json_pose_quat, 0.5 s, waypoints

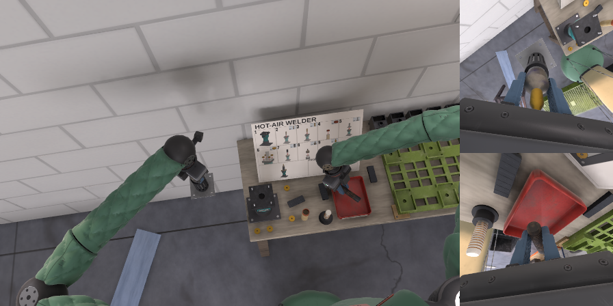R 547 -276 93, -39 -24 -89, 54 -84 -1, 20. L 675 227 436, 0 -1 -100, -84 -54 0, 37. Camera 209 124 1621, 39 -2 -92, -32 -94 -11
{"right": {"position": [0.547, -0.276, 0.093], "rotation": [0.063, 0.933, 0.273, -0.226], "gripper": 0.020}, "left": {"position": [0.675, 0.227, 0.436], "rotation": [0.004, 0.879, -0.477, 0.004], "gripper": 0.037}}

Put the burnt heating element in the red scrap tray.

{"right": {"position": [0.542, -0.288, 0.063], "rotation": [0.068, 0.931, 0.272, -0.235], "gripper": 0.011}, "left": {"position": [0.675, 0.227, 0.437], "rotation": [0.003, 0.880, -0.475, 0.006], "gripper": 0.029}}
